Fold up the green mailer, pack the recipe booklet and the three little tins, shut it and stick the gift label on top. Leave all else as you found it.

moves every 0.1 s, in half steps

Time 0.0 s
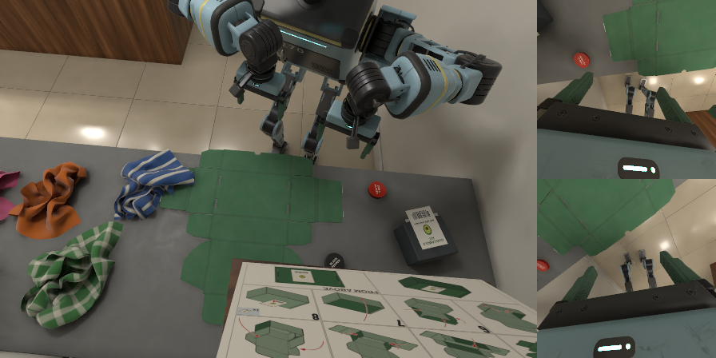C564 R497668386500600499409500542110e448628444 L549669357499600500409499542110e620634383

hold
R500496500 L500494500e500506496
R500484500e498506492 L500482500e496514488
R502468502e496502490 L500468500e494512486
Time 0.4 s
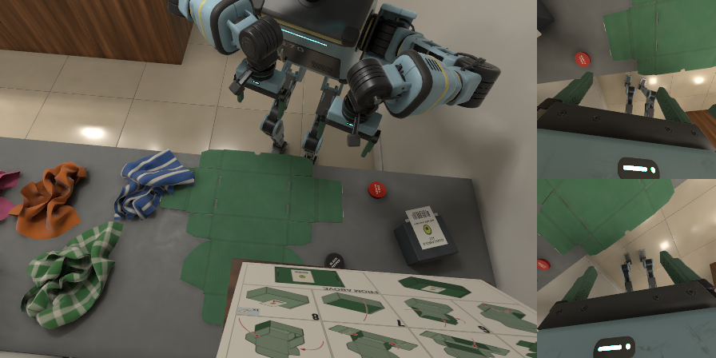C564 R497666386500600499409500542110e448628443 L549666358499600500409499542110e620635382

R500456502e500490492 L500456500498500500500e490502486
R500444500498500502500e506476496 L500444502e488492490
R500446500e508472496 L500446502e488484494
R502450502e506468500 L500452500500500500500e490478498
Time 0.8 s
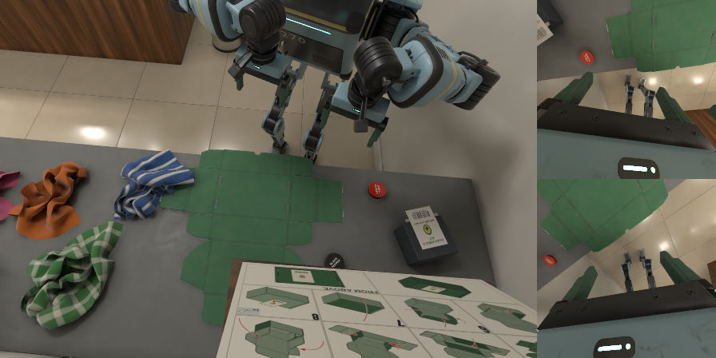C564 R498654386499600498409500542110e449624442 L549655358499600499409499542110e617633380

R500454500e506466502 L500454500e492474500
R500456500e506464504 L500454500e492472502
R500456500e508464504 L500454500498500500500e494470502
R502454500e510460506 L500454500e496462506
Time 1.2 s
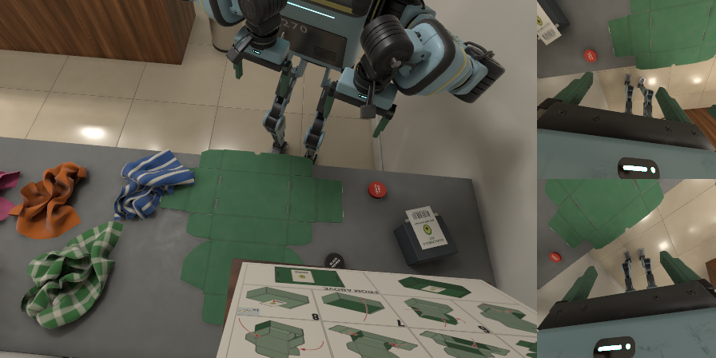C564 R498644386499600498409500542110e451616443 L550644358498600498409499542110e615627380

R502454500e510460506 L500454500500500500500e496456510
R500458500e510462508 L500458500e496456512
R498470500e510468508 L500470500e498462512
R498486498502500498500e508480506 L498488498502500498500e500472510
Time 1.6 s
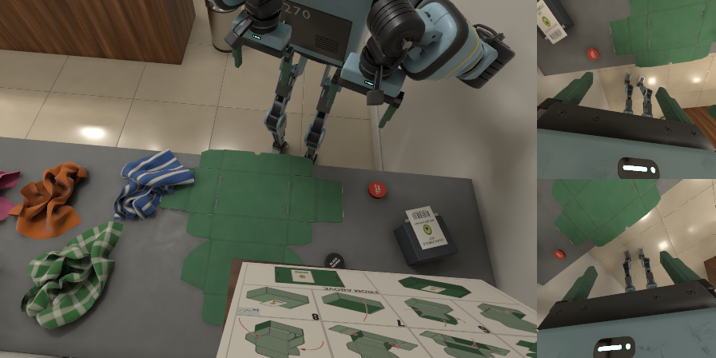C564 R498635386499600498409500542110e453608444 L550636358498600499409499542110e615618383

R498504496e504500500 L498504496e498490504
hold
hold
L500496502
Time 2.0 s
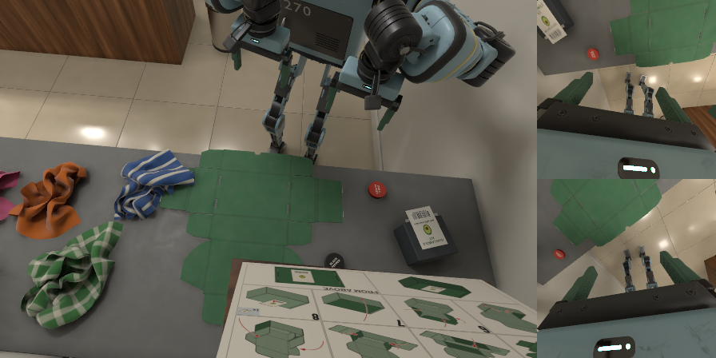C564 R497637386500600499409501542110e454608444 L549638357499600500409499542110e614617383

hold
B501499501
B508496509
B519490521
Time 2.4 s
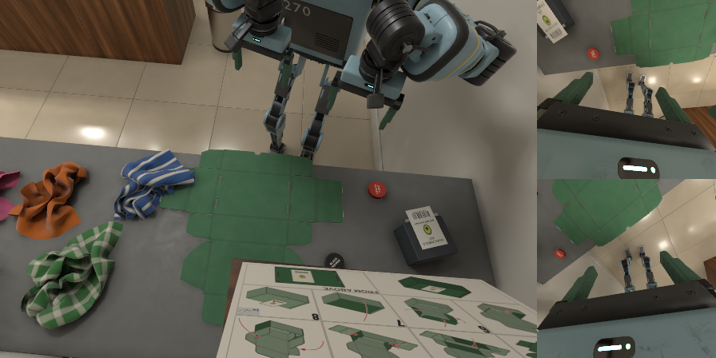C564 R498636384500600499408501540110e453608443 L550637357499600499409499540110e614617383

L496500496502500500500 B532483535
B543478547
B550474556
L499500496 B554473559
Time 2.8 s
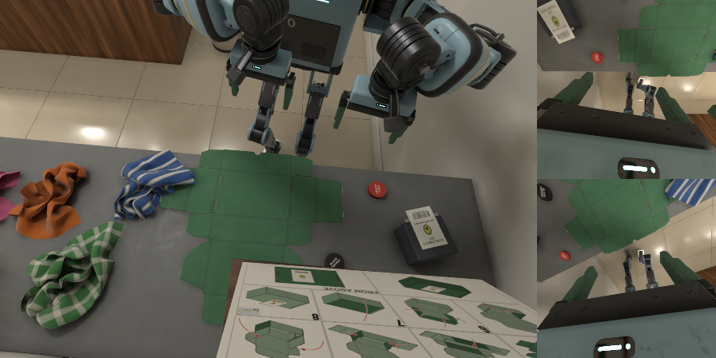C564 R498637364500600499404501527110e447608419 L554638345499600500404499527110e614617381

B554473559
B550475556
B543478549
B533483538
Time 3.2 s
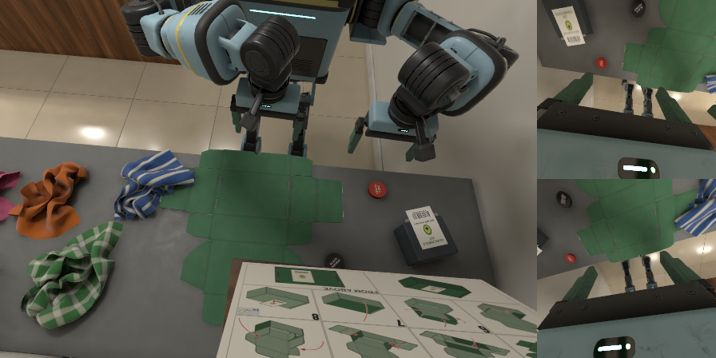C564 R502637343501600499401501511110e443608388 L560638332499600500401499511110e615617378

B521489524
B509495510
hold
hold
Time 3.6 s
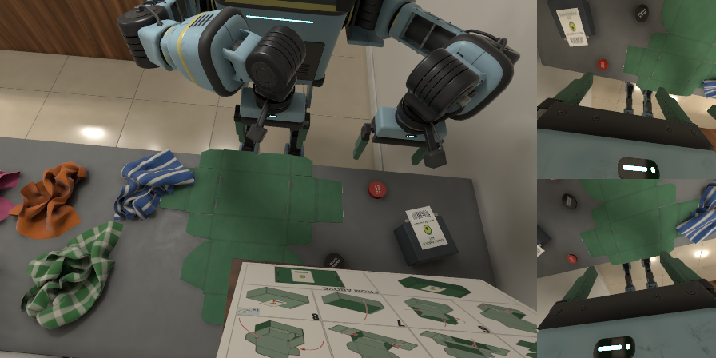C564 R504636340501600499400501508110e443608379 L562637331499600500400499508110e615617377

hold
hold
hold
R500500500
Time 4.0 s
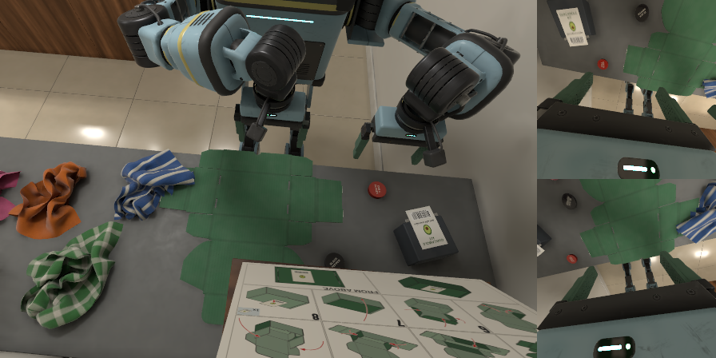C564 R504637340501600499400501508110e443608380 L562637331499600500400499508110e615617377

hold
hold
hold
E498501
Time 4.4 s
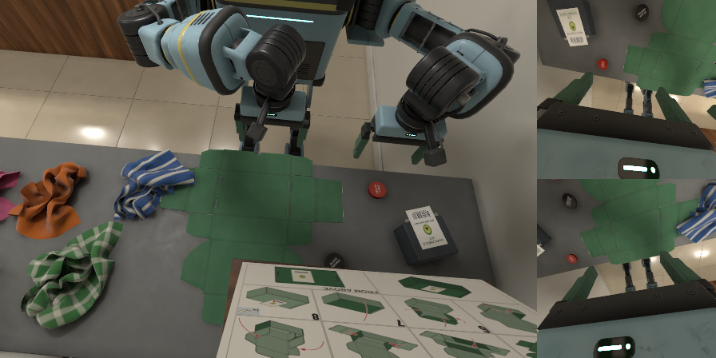C564 R504636340501600499400501508110e443608380 L562637331499600500400499508110e615617377

E481504
E452511
E420518
E400522
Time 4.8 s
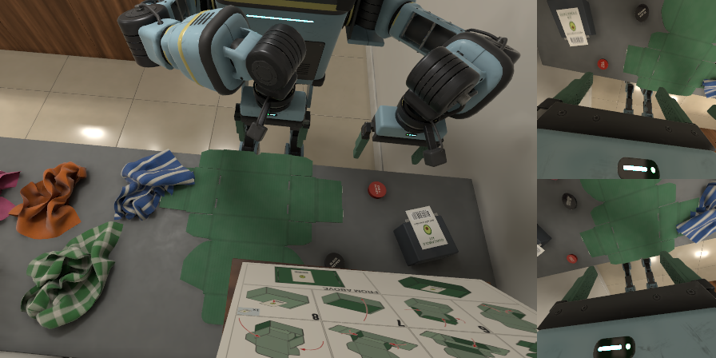C564 R504636340501600499400501508110e443608380 L562637331499600500400499508110e615617377

E401522
E423517
hold
hold
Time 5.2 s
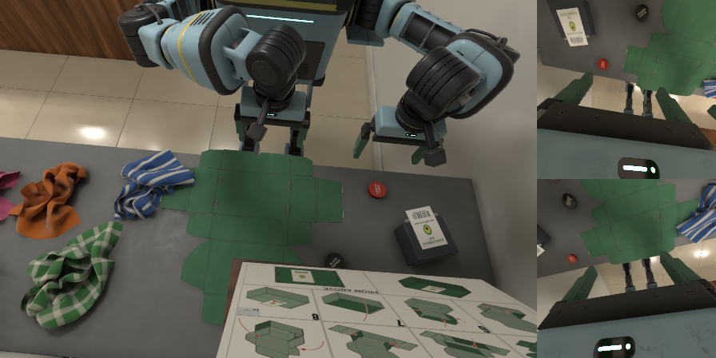C564 R504636340501600499400501508110e443608380 L562637331499600500400499508110e615617377

hold
hold
hold
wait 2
R470530505500512500476e458496505 L480528526500500502490e514496510
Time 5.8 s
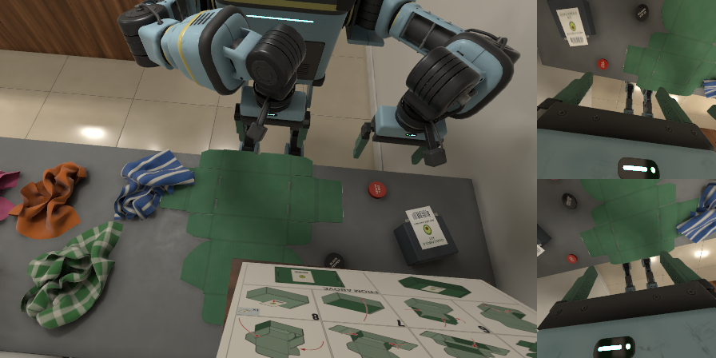C564 R504637340501600499400501509110e443608380 L562638331499600500400499508110e615617377

R439558510500526500500e419494513 L458558552e525492516
R423572513500532500500e407506513 L450570565500498502500e526486522
R425572512500530500500e417524512 L450568565501498504500e518498513
R427570512502530500500e421532513 L453568560e509514503
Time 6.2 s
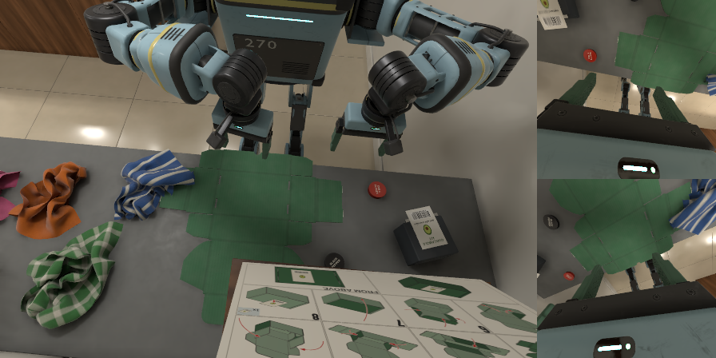C564 R488652342500600499405501531086e425609382 L551652345497600500400497507100e619615381

R429572512502530500500 L455576558501500504500e501528494
R429568512500530500500 L455574556501500504500e497526492
R427568514500530500500 L455576556501498504500
R427570514500530500500 L457578556501498504500
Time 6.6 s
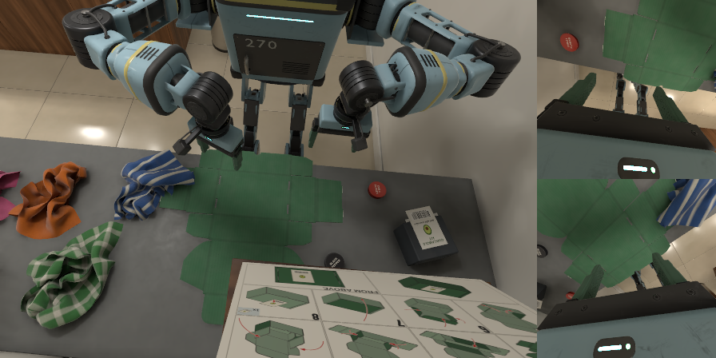C564 R472667345501600499414501552086e410617387 L542669357495600500400495506100e619621379

R427572512502530502500 L458580554e487548484
R429570512502530502500e444544530 L460580551501500504500
R429570512500530500500 L462578549
R428572516500530500500 L465570544501498504500
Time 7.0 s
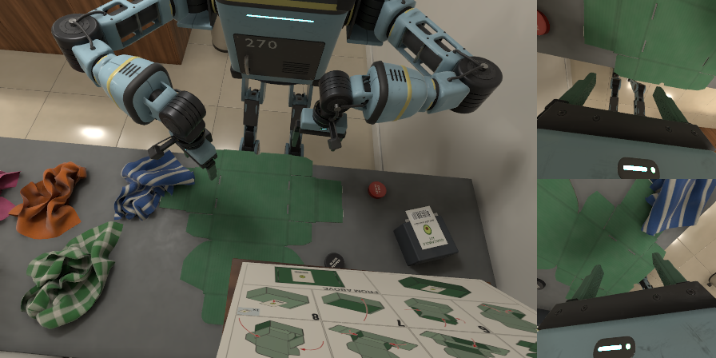C564 R457683348500600499428501570086e397626393 L533686368493600500400493506100e615630376

R428572520500530500500 L470558537
R433572523500530500500 L483532521500500502500
R438570527500530502500 L495510507
R445562525500530502500
